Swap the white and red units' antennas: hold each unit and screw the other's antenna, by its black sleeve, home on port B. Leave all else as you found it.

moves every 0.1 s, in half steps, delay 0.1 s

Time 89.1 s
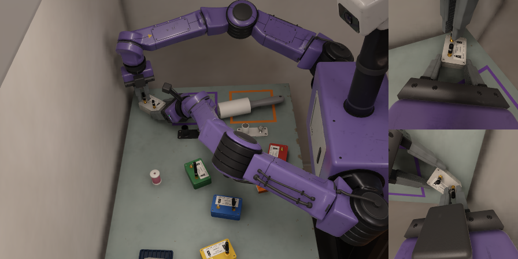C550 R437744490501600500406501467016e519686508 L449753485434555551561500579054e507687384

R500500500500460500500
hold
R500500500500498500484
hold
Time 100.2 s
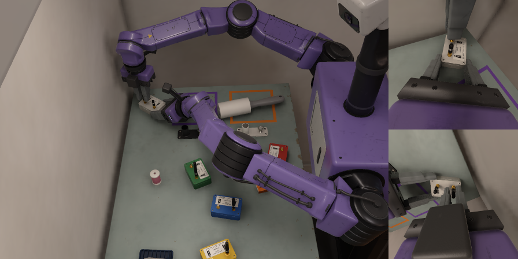C550 R437745490500600500404500527015e519686508 L449753485434555551561500579054e507687384

R500500500500384500500
R500498500500388500500
R502498500500422500500
R502498500500460500500
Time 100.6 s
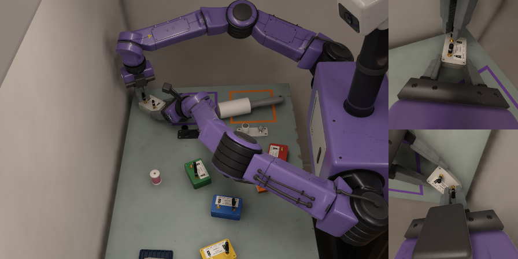C550 R437745491501600500409501459015e519686507 L449753485434555551561500579054e507687384

hold
R500500500500498500484
hold
hold
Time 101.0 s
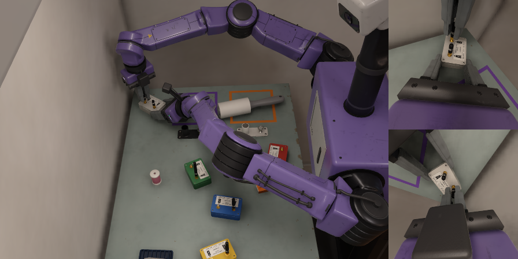C550 R437745491501600500418501443008e519686508 L449753485434555551561500579054e507687384

hold
R500500500500506500500
R500500500500540500500
R500500500500578500500
R500500500500606500500
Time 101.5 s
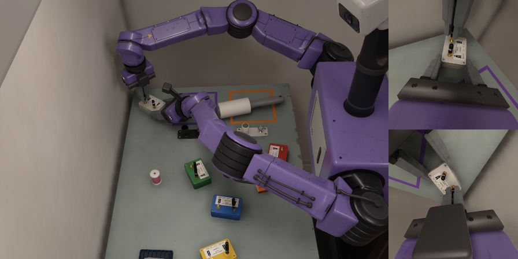C550 R437745491501600500414501449007e519686507 L449753485434555551561500579054e507687384

R500500500500614500500
R500500500500616500500
R500500500500616500500
R500500500500618500500
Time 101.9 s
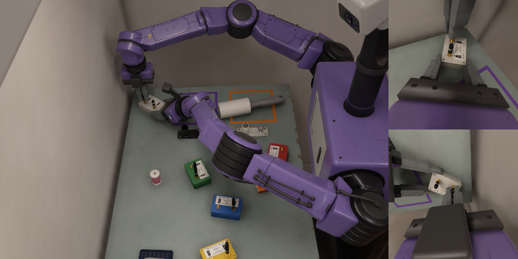C550 R437745491501600500401501512007e519686508 L449753485434555551561500579054e507687384

R500500500502618500500
R500500500502618500500
R500500500500618500500
R500500500500618500500
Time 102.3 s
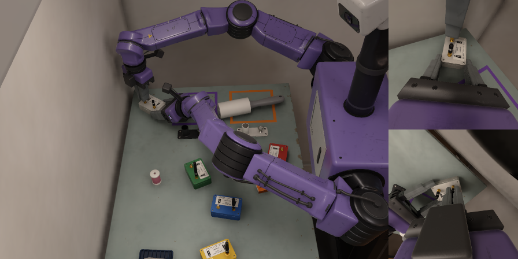C550 R437745491500600500433500574007e519686508 L449753485434555551561500579054e507687384

R502500500500610500500
R502500500500578500500
R502500500500540500500
hold
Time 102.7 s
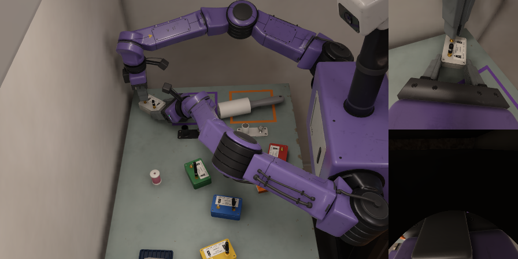C550 R437745491500600500491500600007e519687508 L449753485434554551561500579054e507687384

hold
hold
R500500498500460500510
R500500498500420500509
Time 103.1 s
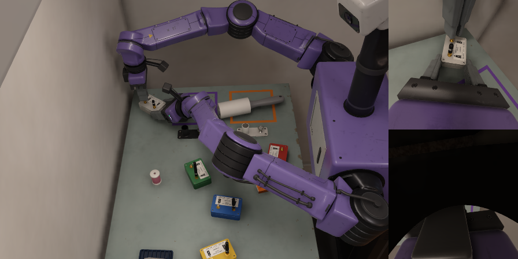C550 R437745491500600500496500600007e519687509 L449753485434555551561500579054e507687384

R500500500500392500500
R500498500500384500500
R500498500500384500500
R500500498500382500500
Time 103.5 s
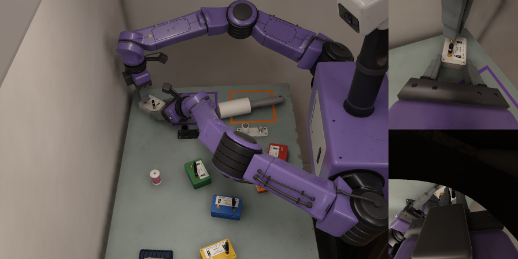C550 R437745491500600500445500584016e519687508 L449753485434555551561500579054e507687384

R500500500500382500500
R500500500500382500500
R500498500500382500500
R500500500500382500500
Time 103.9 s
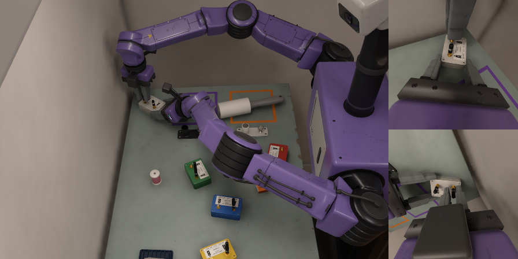C550 R437745491501600500404501527016e519686508 L449753485434555551561500579054e507687384

R500500500500382500500
R500500500500390500500
R500500500500422500500
hold
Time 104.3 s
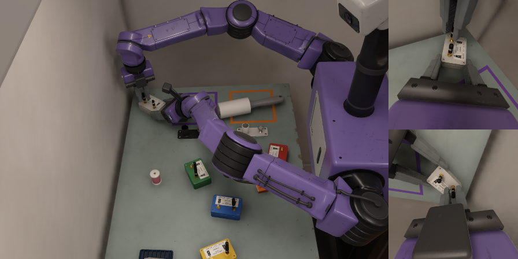C550 R437745490501600500409501459016e519686507 L449753485434555551561500579054e507687384

hold
R500498500500498500484
hold
hold
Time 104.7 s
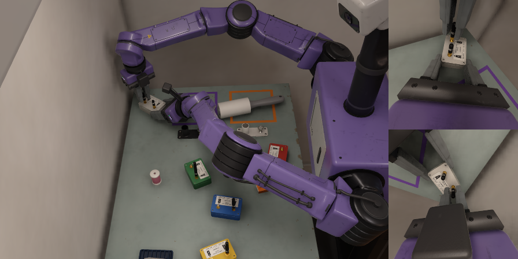C550 R437745491501600500418501443008e519686507 L449753485434555551561500579054e507687384

hold
R502500500500508500500
R502500500500540500500
R502498500500578500500
R500498500500604500500
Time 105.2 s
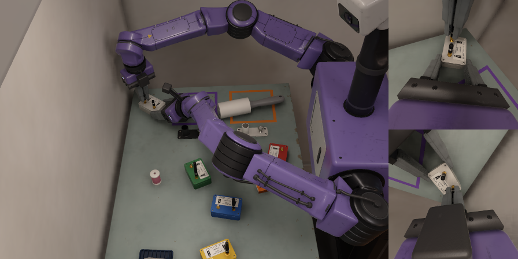C550 R437745491501600500414501449007e519686508 L449753485434555551561500579054e507687384

R500500498500614500500
R500500498500616500500
R500500500500618500500
R500498500500618500500
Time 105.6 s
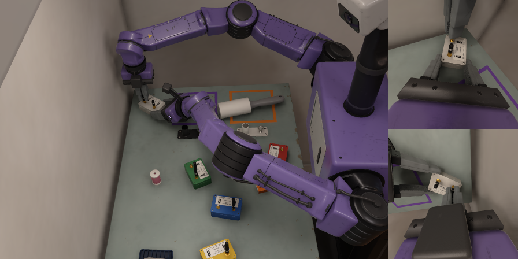C550 R437745491500600500401500512007e519686508 L449753485434555551561500579054e507687384

R500500500500618500500
R500500500500618500500
R500500498500618500500
R500498500500616500500
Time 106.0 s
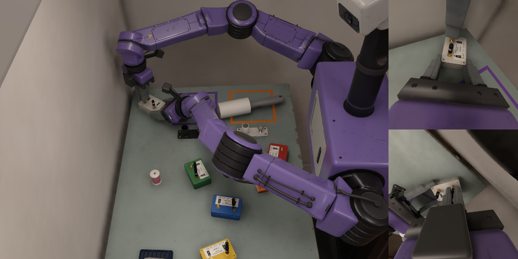C550 R437745491500600500433500574007e519687508 L449753485434555551561500579054e507687384

R500498500500610498500e502496496
R500498500500578500500
hold
R500498498500512500500
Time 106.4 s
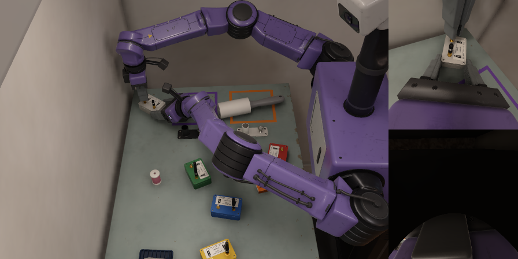C550 R437745491500600500491500600007e519686508 L449753485434555551561500579054e507687384

hold
hold
R502500500500460500510
R502500500500422500508
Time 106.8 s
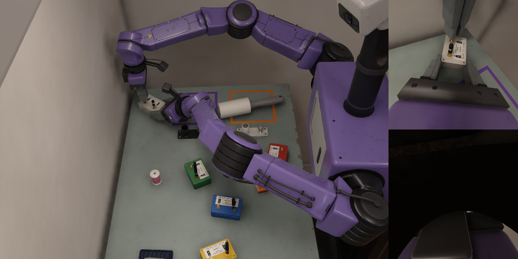C550 R437745490500600500496500600007e519686508 L449753485434555551561500579054e507687384

R500500500500392500500
R500500500500384500500
R500500500500382500500
R500500500500382500500
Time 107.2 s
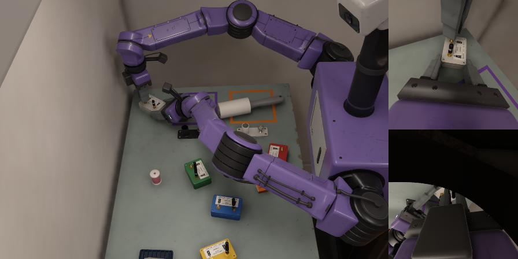C550 R437745490500600500445500584015e519686508 L449753485434554551561500579054e507687384

R500498500500382500500
R500498500500382500500
R500498500500384500500
R500500500498384500500
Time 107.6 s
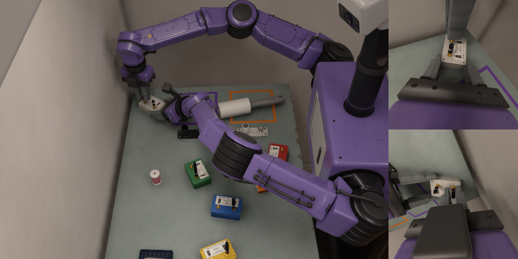C550 R437745491501600500404501527015e519686507 L449753485434555551561500579054e507687384

R500500500498384500500
R500500500500388500500
R500500500500422502500
R500498500500460502500
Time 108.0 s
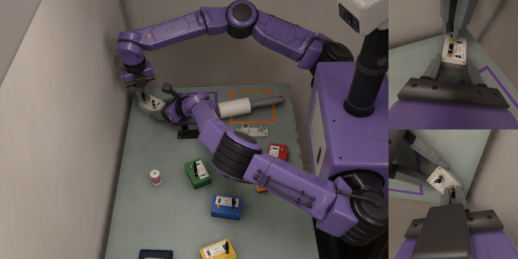C550 R437745491501600500409501459015e519686507 L449753485434555551561500579054e507687384

hold
R502498500500498500484
hold
hold
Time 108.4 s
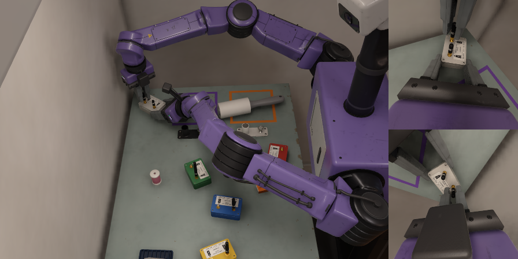C550 R437745491500600500418500443014e519686508 L449753485434555551561500579054e507687384

hold
R500500500500506500500
R500500500500540500500
R500500500500578500500
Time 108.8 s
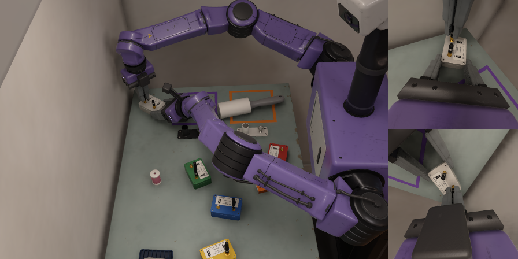C550 R437745491500600500416500445007e519685508 L449753485434555551561500579054e507687384

R500500500500604500500
R500500500500614500500
R500500498500616498500
R500500498500618498500
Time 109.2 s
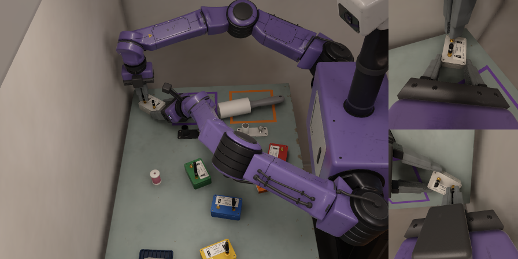C550 R437745491500600500400500503007e519686508 L449753485434555551561500579054e507687384

R500500498500618500500
R500500500500618500500
R502500500500618500500
R500500500500618498500
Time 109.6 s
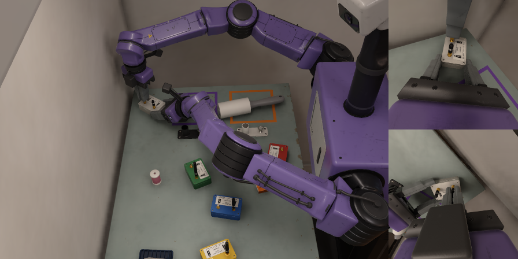C550 R437745491500600500426500568007e519686508 L449753485434555551561500579054e507687384

R500500500500618500500
R500500500500610500500
R500500500500578500500
hold
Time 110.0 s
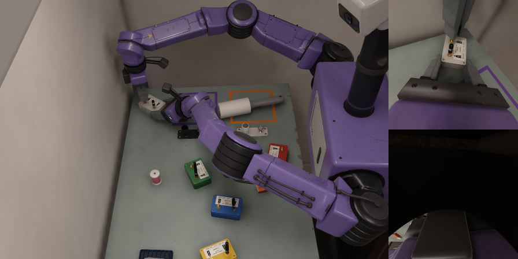C550 R437745491500600500486500599007e519686508 L449753485434555551561500579054e507687384

hold
R500500500500502500500
hold
R500500500500494500510
R500500500500460500509
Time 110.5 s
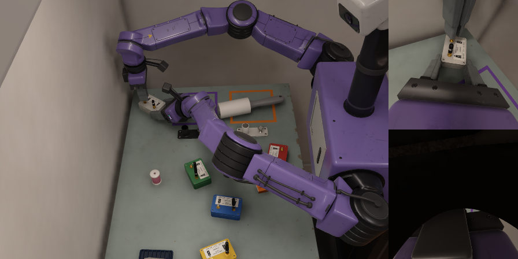C550 R437745491500600500496500600007e519687508 L449753485434555551561500579054e507687384

R500500500500422500500
R500500500500394500500
R500500500500386500500
R500500500500384500500
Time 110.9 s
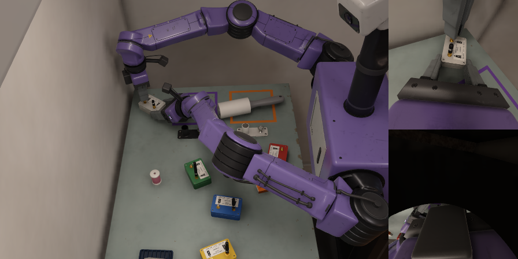C550 R437745491500600500460500592007e519686508 L449753485434555551561500579054e507687384

R500500498500382500500
R500500498500382500500
R500500500500382500500
R500500500500382500500
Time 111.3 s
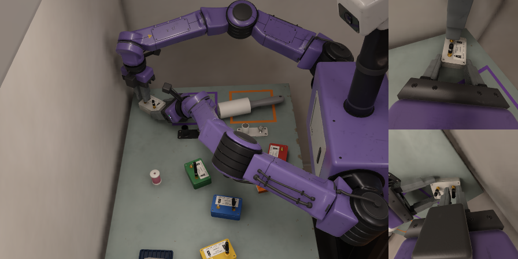C550 R437745490501600500410500544016e519686508 L449753485434554551561500579054e507687384

R500500500500382500500
R502500500498384500500
R502498500498390500500
R500498500500422500500
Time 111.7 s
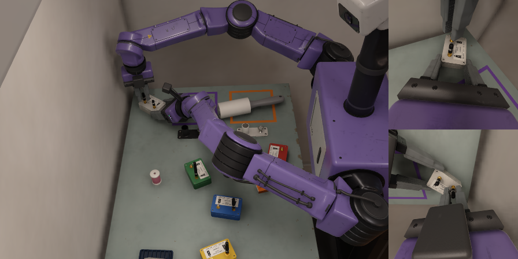C550 R437745490501600500403501475016e519686507 L449753485434555551561500579054e507687384

hold
R500500500
R500500500500498500484
hold
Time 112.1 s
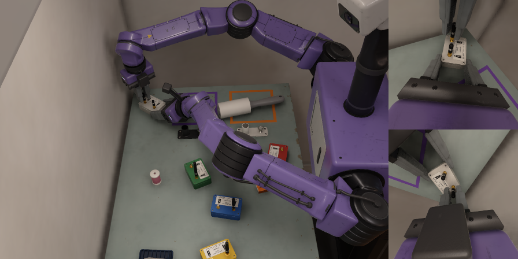C550 R437745490501600500418501443016e519686507 L449753485434555551561500579054e507687384

hold
hold
R500500500500508500500
R500500500500540500500
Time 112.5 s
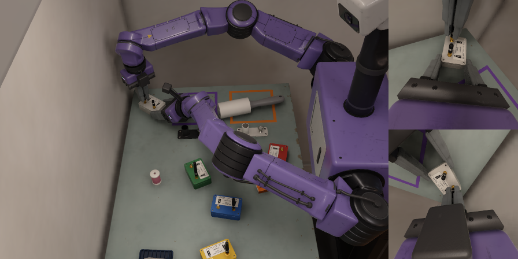C550 R437745491501600500418501443007e519686507 L449753485434555551561500579054e507687384

R500500500500578500500
R500500500500604500500
R502500500500614500500
R502500500500616500500
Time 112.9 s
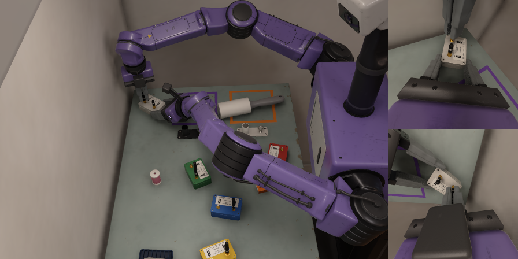C550 R437745491501600500401501485007e519686507 L449753485434555551561500579054e507687384

R502500500500618500500
R500500500500618500500
R500500498502618500500
R500500498502618500500
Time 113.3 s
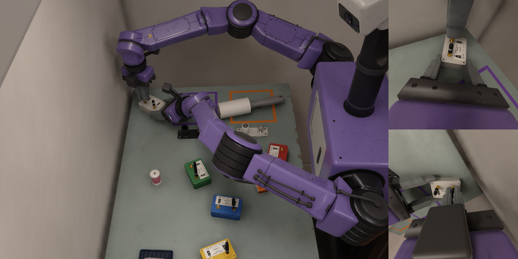C550 R437745491500600500416500554007e519686508 L449753485434555551561500579054e507687384

R500500498500618500500
R500500500500616500500
R500500500500610500500
R500500500500578500500
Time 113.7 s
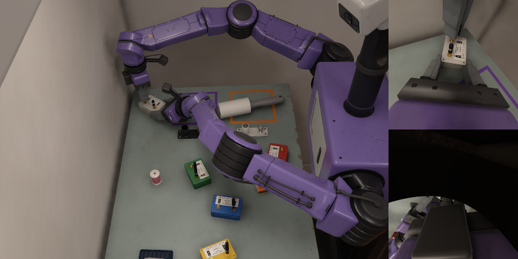C550 R437745491500600500471500596007e519687508 L449753485434555551561500579054e507687384

hold
R500500500500512500500
hold
hold
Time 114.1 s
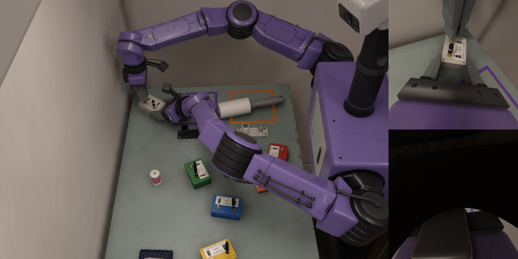C550 R437745491500600500496500600007e519687508 L449753485434555551561500579054e507687384

R500500500500460500510
R500500500500422500508
R500500500500392500500
R502498500500384500500
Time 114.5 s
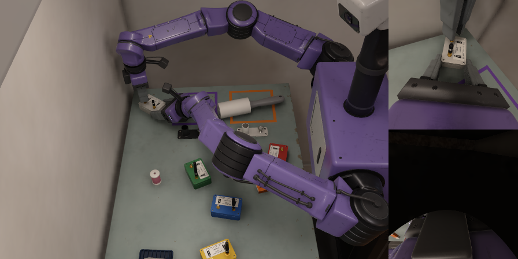C550 R437745491500600500469500595015e519687508 L449753485434554551561500579054e507687384

R502498500500382500500
R500498500500382500500
R500500498500382500500
R500500498500382500500
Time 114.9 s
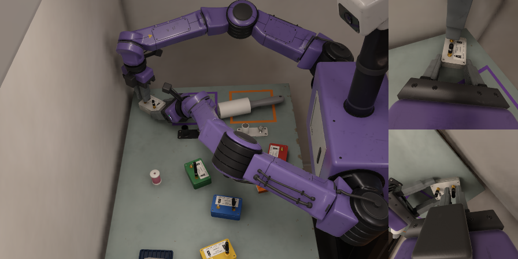C550 R437745491500600500414500552015e519686508 L449753485434555551561500579054e507687384

R500500500500382500500
R500500500500384500500
R500500500500384500500
R500500500498390500500
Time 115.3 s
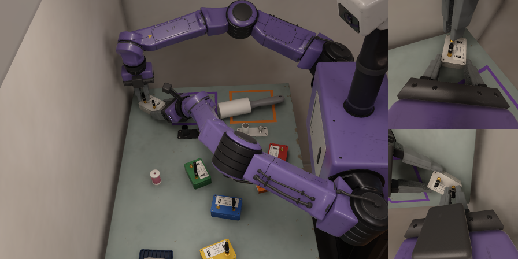C550 R437745490501600500401501484015e519686508 L449753485434555551561500579054e507687384

R500500500498422500500
R500498500500460500500
hold
R500498500500498500485
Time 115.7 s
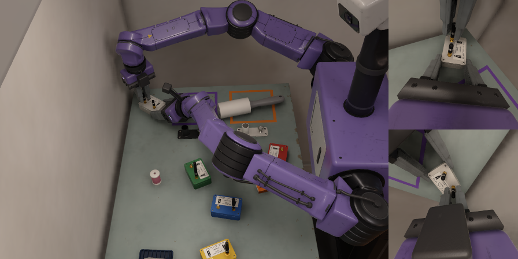C550 R437745491501600500417501444015e519686508 L449753485434555551561500579054e507687384

hold
hold
hold
R500500500500506500500
R500500500500540500500
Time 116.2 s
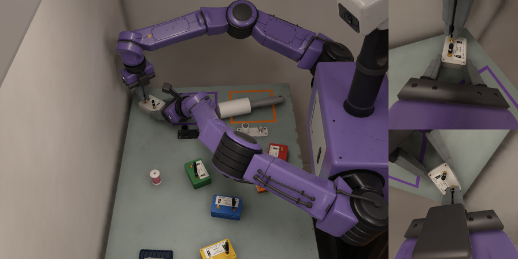C550 R437745491501600500418500443007e519686508 L449753485434555551561500579054e507687384

R500500500500578500500
R500500500502604500500
R502500500502614500500
R500500500502616500500
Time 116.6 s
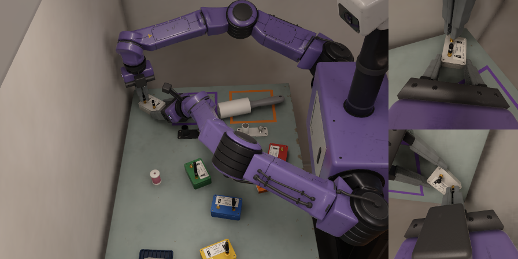C550 R437745491500600500403500477007e519686508 L449753485434555551561500579054e507687384

R500500500500618500500
R500500500500618500500
R500500500500618500500
R500500500500618500500
